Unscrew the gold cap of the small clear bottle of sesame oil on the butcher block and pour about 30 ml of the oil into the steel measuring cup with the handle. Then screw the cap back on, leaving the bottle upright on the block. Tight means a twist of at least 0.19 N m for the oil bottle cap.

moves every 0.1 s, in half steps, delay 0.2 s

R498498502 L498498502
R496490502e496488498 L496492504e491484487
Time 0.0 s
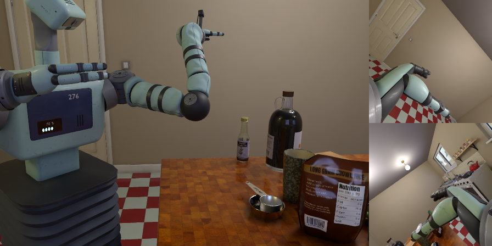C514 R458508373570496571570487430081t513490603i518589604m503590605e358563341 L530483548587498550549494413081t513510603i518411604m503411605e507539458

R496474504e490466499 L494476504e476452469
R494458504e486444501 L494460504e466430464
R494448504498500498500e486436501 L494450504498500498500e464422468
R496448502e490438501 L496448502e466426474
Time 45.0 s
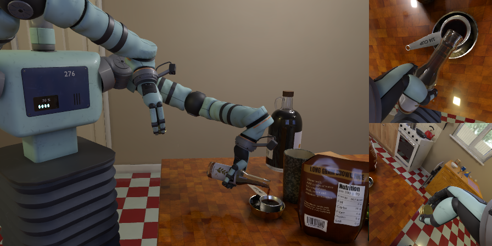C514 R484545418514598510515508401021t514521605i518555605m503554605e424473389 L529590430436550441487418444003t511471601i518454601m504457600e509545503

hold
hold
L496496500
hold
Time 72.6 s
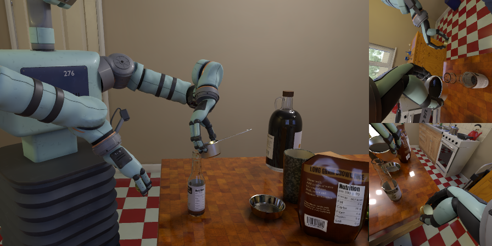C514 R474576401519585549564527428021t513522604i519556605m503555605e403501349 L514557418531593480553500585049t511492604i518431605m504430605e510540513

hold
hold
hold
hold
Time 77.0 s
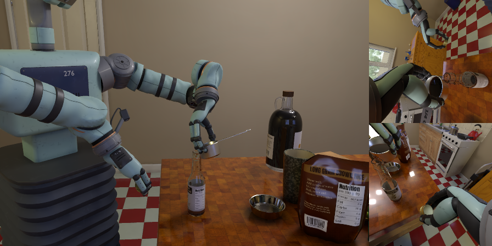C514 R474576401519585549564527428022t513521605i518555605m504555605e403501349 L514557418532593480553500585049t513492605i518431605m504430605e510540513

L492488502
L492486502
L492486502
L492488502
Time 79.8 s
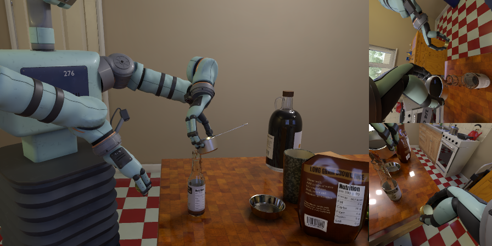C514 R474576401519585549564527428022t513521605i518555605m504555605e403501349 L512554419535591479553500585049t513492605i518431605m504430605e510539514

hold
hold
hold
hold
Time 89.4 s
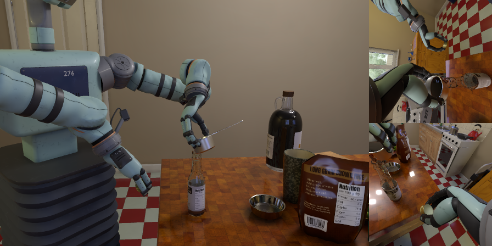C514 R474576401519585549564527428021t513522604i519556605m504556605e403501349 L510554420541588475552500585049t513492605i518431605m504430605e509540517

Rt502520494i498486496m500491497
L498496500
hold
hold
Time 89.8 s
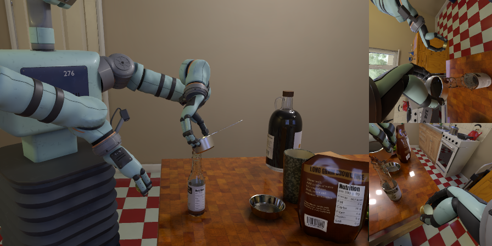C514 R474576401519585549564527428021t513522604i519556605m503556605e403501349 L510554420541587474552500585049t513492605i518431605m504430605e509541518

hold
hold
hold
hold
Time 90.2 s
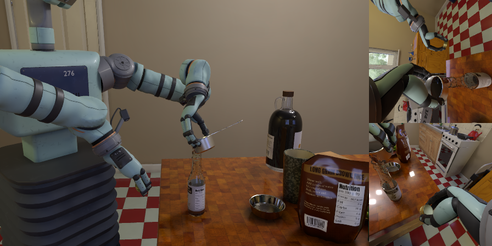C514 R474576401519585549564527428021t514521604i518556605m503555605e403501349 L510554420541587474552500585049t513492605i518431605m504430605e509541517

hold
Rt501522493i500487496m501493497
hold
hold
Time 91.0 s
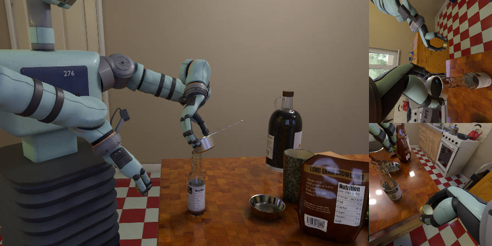C514 R474576401519585549564527428021t514521604i519555605m504555605e403501349 L510554420541587474552500585049t513492605i518431605m504430605e509541517

hold
hold
hold
hold
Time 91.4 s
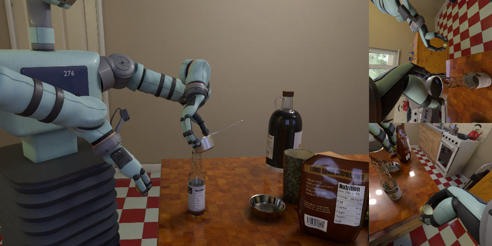C514 R474576401519585549564527428021t514521604i519555605m504555605e403501349 L510554420541587474552500585049t513492605i518431605m504430605e509541517

hold
hold
hold
hold
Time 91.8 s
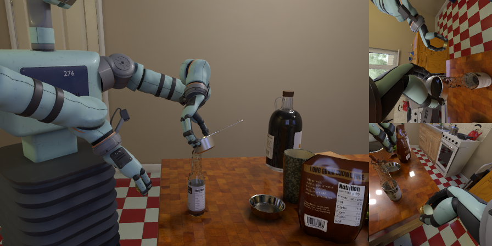C514 R474576401519585549564527428021t514521604i519555605m504555605e403501349 L510554420541587474552500585049t513492605i518431605m504430605e509541517

hold
hold
hold
hold
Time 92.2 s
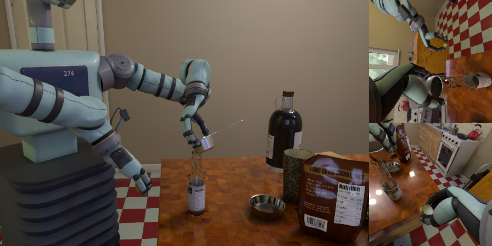C514 R474576401519585549564527428021t514521604i519555605m504555605e403501349 L510554420541587474552500585049t513492605i518431605m504430605e509541517

hold
hold
hold
hold
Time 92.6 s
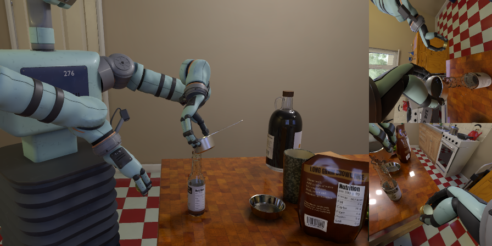C514 R474576401519585549564527428021t514521604i519555605m504555605e403501349 L510554420541587474552500585049t513492605i518431605m504430605e509541517

hold
hold
L496496500500500498500
hold
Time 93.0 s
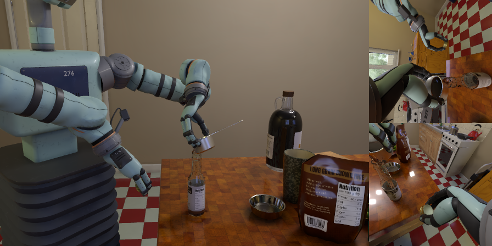C514 R474576401519585549564527428021t514521604i519555605m504555605e403501349 L510554420541587474552500585049t513492605i518431605m504430605e509541517

hold
L496498502
L496498502498500498500
L496496500
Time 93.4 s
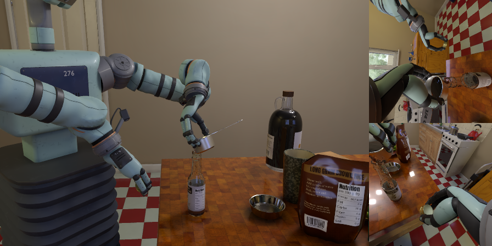C514 R474576401519585549564527428021t514521604i519555605m504555605e403501349 L510554420542587474552500585049t513492605i518431605m504430605e509540517

hold
hold
L496496500500500498500
hold
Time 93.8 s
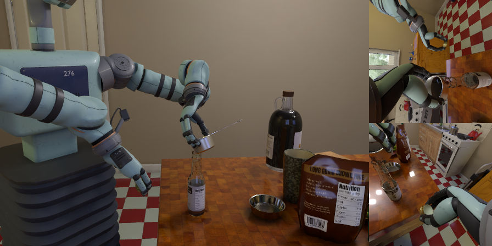C514 R474576401519585549564527428021t514521604i519555605m504555605e403501349 L510554420542587473552500585049t513492605i518431605m504430605e509541518

hold
L496496500500500498500
hold
hold
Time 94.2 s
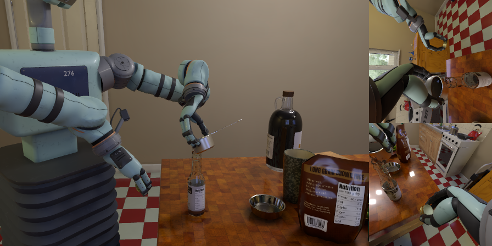C514 R474576401519585549564527428021t514521604i519555605m504555605e403501349 L510554420543586473552500585049t513492605i518431605m504430605e509541518

hold
hold
hold
hold
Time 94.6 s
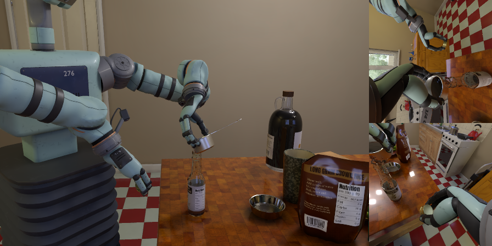C514 R474576401519585549564527428021t514521604i519555605m504555605e403501349 L509554420544586473552500585049t513492605i518431605m504430605e509541518

hold
hold
hold
hold
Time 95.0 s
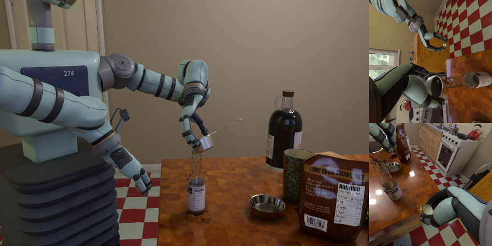C514 R474576401519585549564527428021t514521604i519555605m504555605e403501349 L509554420544586473552500585049t513492605i518431605m504430605e509541518

hold
hold
hold
hold
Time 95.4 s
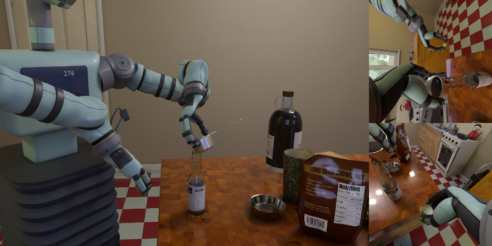C514 R474576401519585549564527428021t514521604i519555605m504555605e403501349 L509554420544586473552500585049t513492605i518431605m504430605e509541518

hold
hold
L498496500500500502500
L500496500502500506500
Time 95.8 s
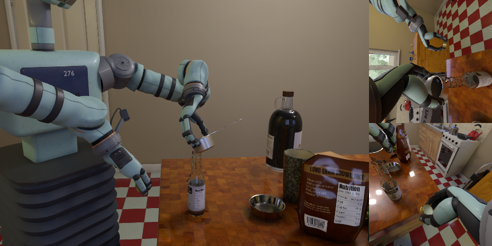C514 R474576401519585549564527428021t514521604i519555605m504555605e403501349 L509554420544586473552500585049t513492605i518431605m504430605e509541518

L500496500504500508500
L498496500506500508500
L498496500507500510500
L500496498507500512500
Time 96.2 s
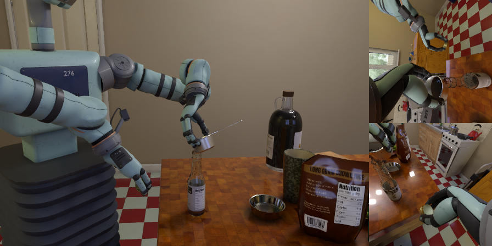C514 R474576401519585549564527428021t514521604i519555605m504555605e403501349 L510554420540588475552500585049t513492605i518431605m504430605e509540517

L500498498507500512500
L500498498507500510500
L500496498507500510500
L498496500504500508500
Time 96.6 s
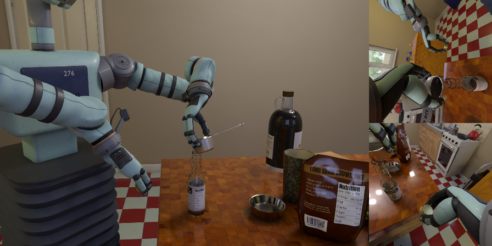C514 R474576401519585549564527428021t514521604i519555605m504555605e403501349 L510554420532593480553500585049t513492605i518431605m504430605e511537515

L496498500502500506500
L496498500502500504500
Rt500521493i498486495 L496496500502500502500
Le500508494
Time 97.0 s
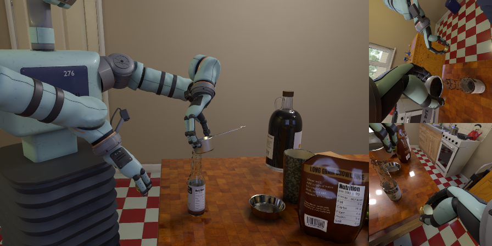C514 R474576401519585549564527428021t514521604i519555605m504555605e403501349 L510554420527595483553500585049t513492605i518431605m504430605e511537514

L498496500
hold
hold
hold
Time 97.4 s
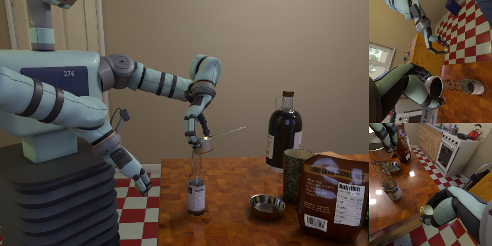C514 R474576401519585549564527428021t512521604i517555605m504555605e403501349 L510554420526595484553500585049t513492605i518431605m504430605e511537513

hold
hold
hold
hold
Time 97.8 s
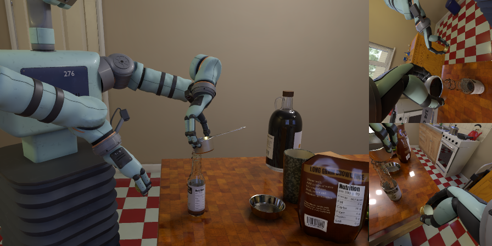C514 R474576401519585549564527428021t512521604i517555605m504555605e403501349 L510554420526595484553500585049t513492605i518431605m504430605e511537513

hold
hold
hold
hold
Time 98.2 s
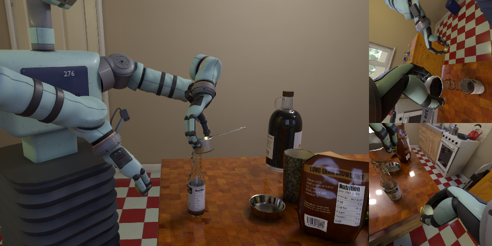C514 R474576401519585549564527428021t512521604i517555605m504555605e403501349 L510554420526595484553500585049t513492605i518431605m504430605e511537513

hold
hold
hold
hold
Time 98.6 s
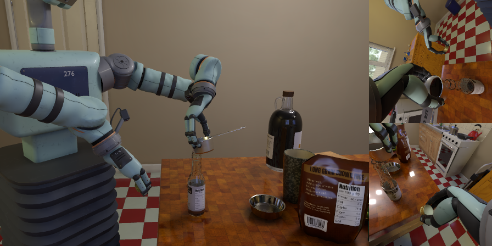C514 R474576401519585549564527428021t512521604i517555605m504555605e403501349 L510554420526595484553500585049t513492605i518431605m504430605e511537513

hold
hold
L496494500
L498492500
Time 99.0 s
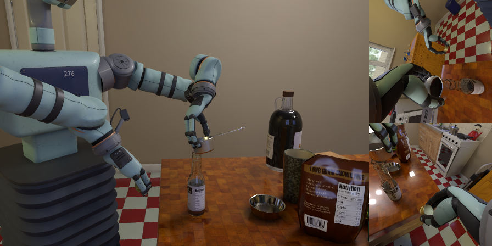C514 R474576401519585549564527428021t512521604i517555605m504555605e403501349 L510554420526595484553500585049t513492605i518431605m504430605e511537513

L502486498502500502500
Rt503521493i500487496 L506484496502500506500
L511488491505500510500
L517494489509500513500
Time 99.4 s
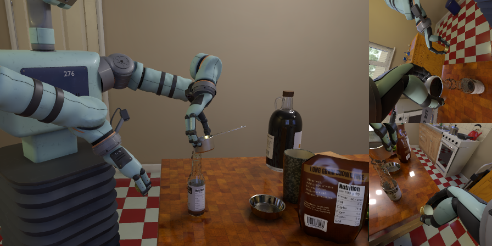C514 R474576401519585549564527428021t512521604i517555605m504555605e403501349 L511553420526595484553500585049t513492605i518431605m504430605e512536513

L519496489509498515500
L521496489509494515500
L523492491509486515500t502483498m499506499
L526492494507478516500
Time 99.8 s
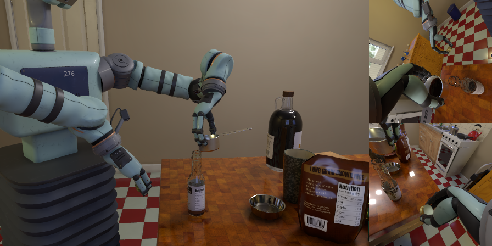C514 R474576401519585549564527428021t513521604i518555605m504555605e403501349 L514552418516598490552500585049t513492605i518431605m504430605e513534508

L526494496505474514500
L526496498505470512500
L526502500504468508500
L524508501502466506500
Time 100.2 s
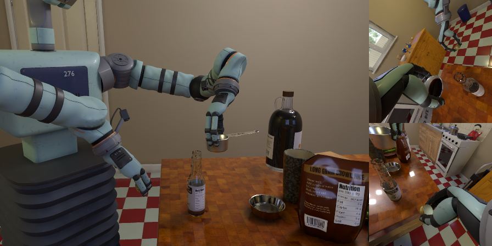C514 R474576401519585549564527428021t513521604i518555605m504555605e403501349 L520552416505600497539501592049t513492605i518431605m502431605e514531505

L520514503500464502500
L518518505500462500500
L518520507500462500500
L518522507500464498500t500482498m501505499
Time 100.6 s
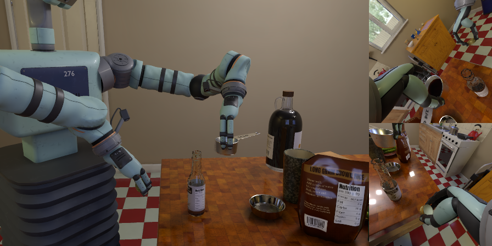C514 R474576401519585549564527428021t513521604i518555605m504555605e403501349 L526554417500600500514500599049t513492605i518431605m502431605e514531507

L518522505500464498500
L518520505500462500500
L518520505500462500500
L518520507500462498500
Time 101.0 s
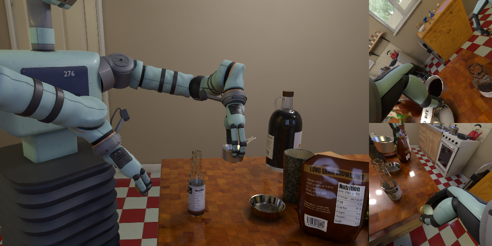C514 R474576402519585549564527428021t513521604i518555605m504555605e403501349 L531560418500600500486500599049t513492605i518431605m503431605e513532511

L518520507500464498500
L516522505500464500500
L518520505500462500500
L518520505500462498500
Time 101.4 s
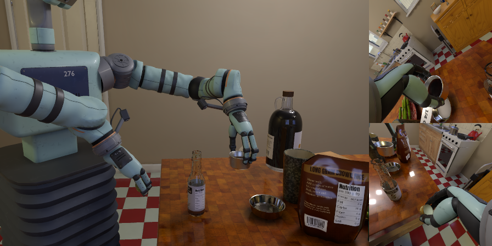C514 R474576401519585549564527428021t513521604i518555605m504555605e403501349 L536565419500600500458500591049t513492605i518431605m503430605e513533512

L518522505500464498500
L518520505500464500500
L518520507500462500500
L518522507502462498500
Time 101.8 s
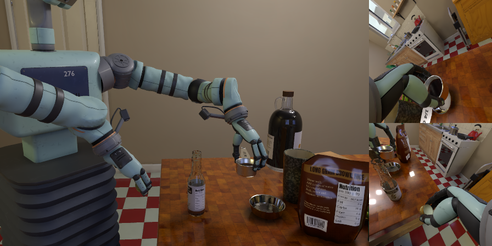C514 R474576401519585549564527428021t513521604i518555605m504555605e403501349 L541571420500600499432500573049t513492605i518431605m503430605e512535510

L520524507502462498500
L520526505500464498500
L524532504500470500500
L526536504500478500500
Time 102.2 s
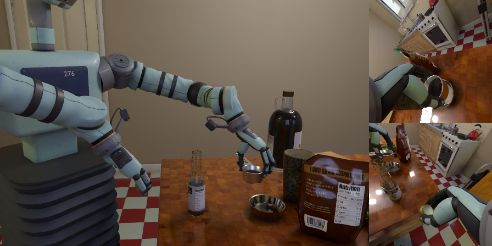C514 R474576401519585549564527428021t513521604i518555605m504555605e403501349 L545576421500600500415500553049t513492605i518431605m503430605e512538508

L526538504500486498500
L524538504
L520536503
L514532501
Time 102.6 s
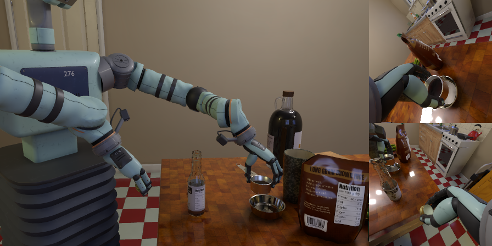C514 R474576401519585549564527428021t513521604i518555605m504555605e403501349 L553586422500600500407500537049t513492605i518431605m503430605e510542504

L508528501
L502526500
L500522500t500483498m500506499
L498518500
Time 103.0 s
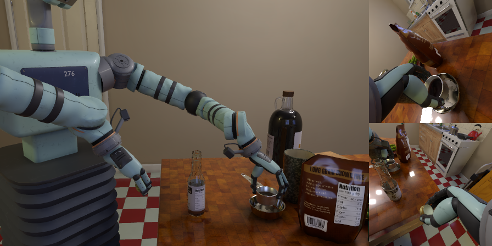C514 R474576401519585549564527428021t513521604i518555605m504555605e403501349 L556593423500600500407500537049t513492605i518431605m503430605e510545503

L496512500
L496506500
L498502500
hold
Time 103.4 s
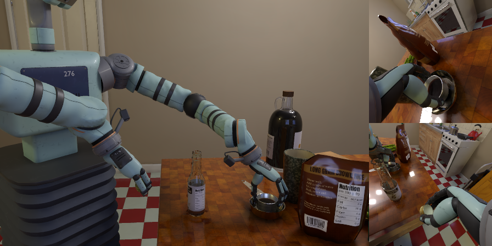C514 R474576401519585549564527428021t513521604i518555605m504555605e403501349 L556598423500600500407500537049t512492604i518431605m503430605e509547502

L496498500
L496496500
hold
hold
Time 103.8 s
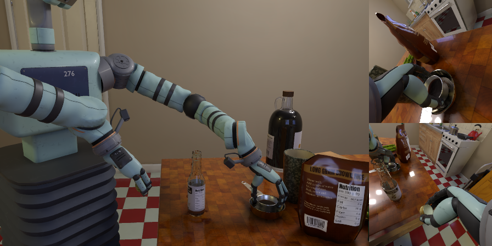C514 R474576401519585549564527428021t513521604i518555605m504555605e403501349 L556599423500600500407500537049t512492604i518431605m503430605e508547502

hold
hold
hold
hold
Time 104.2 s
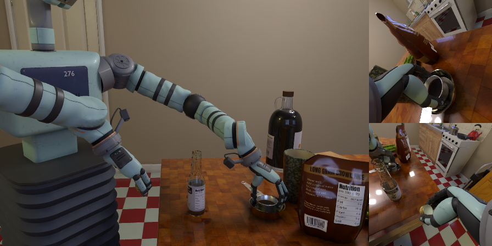C514 R474576401519585549564527428021t513521604i518555605m504555605e403501349 L556599423500600500407500537049t512492604i518431605m503430605e508547502

hold
Rt501521493i498486495
hold
hold
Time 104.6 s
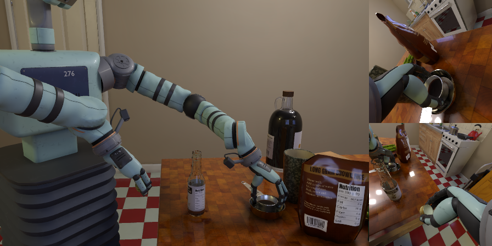C514 R474576401519585549564527428021t513521604i518555605m504555605e403501349 L556599423500600500407500537049t512492604i518431605m503430605e508547502

Lt501487499i500509500m501504500
Lt500496500i500503500m500502500
Lt500501500i500499500m500499500
Lt500501500i500499500
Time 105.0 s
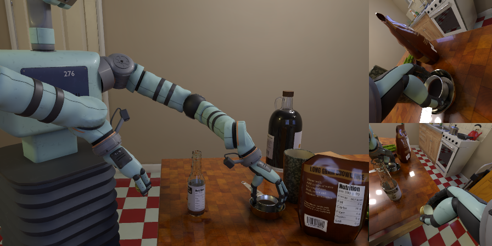C514 R474576401519585549564527428021t513521604i517556605m504555605e403501349 L556599423500600500407500537049t512492604i518430605m503430605e508547502

Lt500501500i500498500m500498500
Lt500502500i500498500m500498500
Lt500505500i500495500m500495500
hold
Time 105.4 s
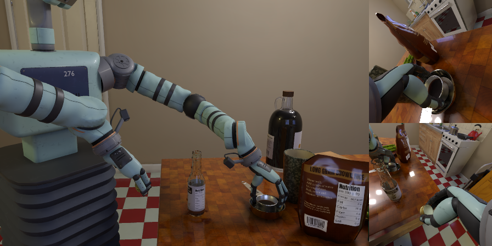C514 R474576401519585549564527428021t513521604i517556605m504555605e403501349 L556599423500600500407500537053t512494604i518428605m503429605e508547502

Lt501502500
Lt501501500
Lm501498500
Li499500500
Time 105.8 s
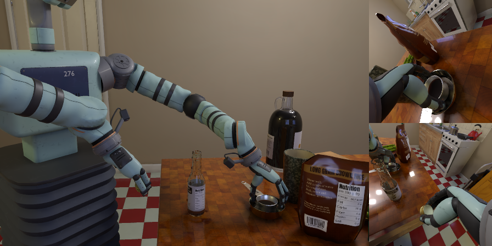C514 R474576401519585549564527428021t513521604i517556605m504555605e403501349 L556599423500600500407501537060t512497605i518424605m503425605e508547502

Rt500521493 Lm501497500
hold
Lt501502500
L498490500
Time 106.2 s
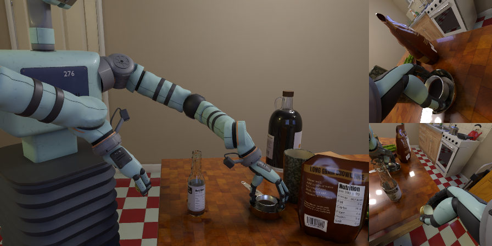C514 R474576401519585549564527428021t513521604i517556605m504555605e403501349 L556599423500600500407501537060t512497605i518424605m504425605e508547502

L498482500
L498470500m499498500
L496458500t499500500m499500500
L496456500m499501500
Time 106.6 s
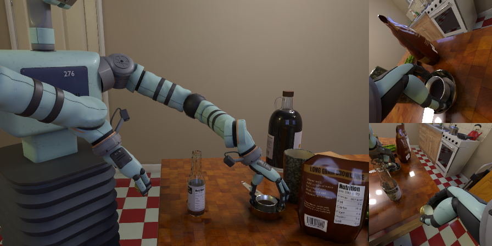C514 R474576401519585549564527428021t512521604i517555605m504555605e403501349 L556597423500600500407501537063t513498605i517424605m504422605e509547502

L498462502m500501500
L498476500
hold
hold
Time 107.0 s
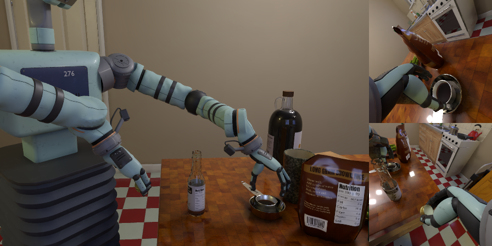C514 R474576401519585549564527428021t512521604i517555605m504555605e403501349 L556589423501600500407501537063t512499605i517424605m503423605e510543503

hold
L492492504496498502500t500506500i500493500m500494500
L484488507490498505500t500511499i500491500m500488500
L477484511480498505500t500511499i500490499
